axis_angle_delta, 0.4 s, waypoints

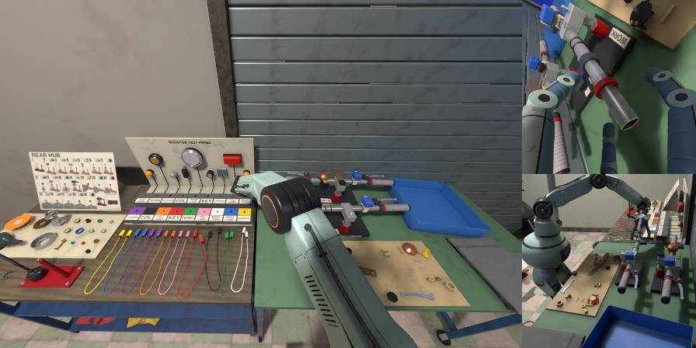R 556 56 125, -1 -85 -53, -1 53 -85, 91, tips 0 -47 154, 49 28 152, -50 28 152. Base. Camera 58 207 740, 77 -2 -64, -3 -100 0

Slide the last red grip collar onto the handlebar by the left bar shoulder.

rotation: 0.73 -0.69 -0.01 0.1; gripper: 5.3; thumb: 0.0 1.3 -0.3; index: -2.1 -1.2 -0.1; middle: 2.1 -1.2 -0.1
base: 0.0 0.0 0.0
